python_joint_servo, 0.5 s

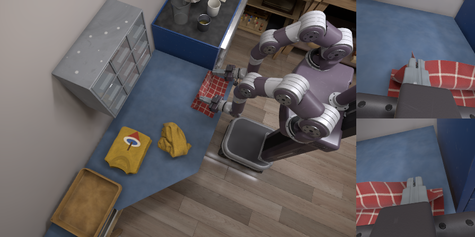R joints -12 66 58 65 5 -78 3, 516 -113 859, 93 11 -34, 10 -99 -4, 2. L joints -16 70 49 71 8 -79 4, 518 94 856, 93 -12 -35, -11 -99 4, 2. Torso joints 839. Base. Camera 439 620 1957, 14 -30 -94, -91 -42 0
right.servo_j([-0.204, 1.150, 1.014, 1.126, 0.082, -1.369, 0.058])
right.gripper.move(0.002)
left.servo_j([-0.272, 1.223, 0.856, 1.237, 0.142, -1.385, 0.071])
left.gripper.move(0.002)
torso.move(0.839)
base.move(0.000, 0.000, 0.000)

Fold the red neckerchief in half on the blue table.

right.servo_j([-0.239, 1.250, 1.033, 1.060, 0.128, -1.468, 0.061])
right.gripper.move(0.000)
left.servo_j([-0.313, 1.318, 0.876, 1.173, 0.196, -1.478, 0.078])
left.gripper.move(0.000)
